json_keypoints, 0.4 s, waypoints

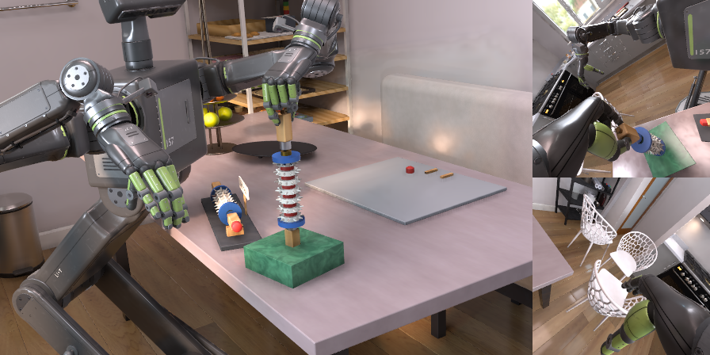R 300 -463 266, 0 0 -100, 94 -35 -1, 96, tips 15 -12 123, 21 106 124, 4 106 125, -13 107 122, -28 104 102. L 384 -86 324, -1 0 -100, 45 89 -1, 9, tips 16 -30 124, 15 -64 125, 6 -45 63, -10 -42 56, -22 -41 51. Base. Camera 816 -1284 604, -35 89 -30, 93 35 -8
{"right": {"points": [300.4, -463.6, 386.5, 245.4, -443.0, 266.8, 354.2, -483.3, 266.1], "thumb": [15.0, -12.0, 123.1], "index": [21.1, 105.6, 124.2], "middle": [4.0, 106.3, 125.3], "ring": [-12.5, 106.7, 121.6], "little": [-28.1, 104.4, 102.2]}, "left": {"points": [384.9, -85.4, 443.7, 390.3, -72.5, 323.6, 377.1, -98.5, 323.7], "thumb": [15.7, -29.9, 123.8], "index": [15.2, -63.6, 124.5], "middle": [6.2, -44.6, 62.7], "ring": [-10.5, -42.2, 56.0], "little": [-21.9, -41.5, 51.4]}, "base": [0.0, 0.0, 0.000]}

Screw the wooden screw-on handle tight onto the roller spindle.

{"right": {"points": [300.2, -462.8, 387.1, 244.7, -442.3, 267.6, 353.6, -482.4, 266.5]}, "left": {"points": [384.4, -84.6, 443.8, 387.8, -67.4, 323.9, 379.4, -101.1, 323.8], "thumb": [15.6, -25.3, 124.0], "index": [15.4, -68.3, 125.0], "middle": [6.2, -44.6, 62.6], "ring": [-10.7, -42.5, 55.6], "little": [-21.5, -41.5, 51.4]}}
